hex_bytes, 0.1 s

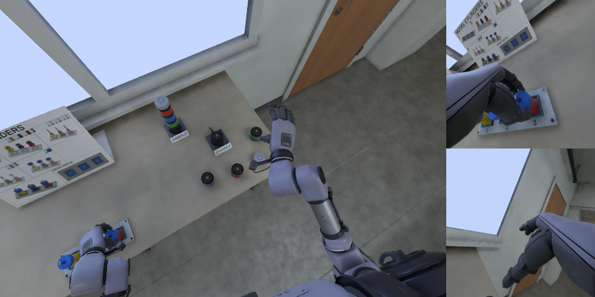R 150 561 313, -13 68 72, 24 -68 69, 96, tips 15 -12 123, 26 105 124, 5 106 125, -16 106 122, -40 102 103. L -415 770 -48, -1 100 -1, 72 0 -70, 37, tips 16 -20 124, 23 -72 125, 5 -73 125, -11 -40 61, -27 -38 55. Base. Camera 1685, 0 93 36, 100 0 0

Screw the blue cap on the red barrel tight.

80080080080080080000080080080080080080080080080080080080080080080080480780B7F47EEA77C5A7F67E97FC8008008008008008008007F37F48008007EB800800800
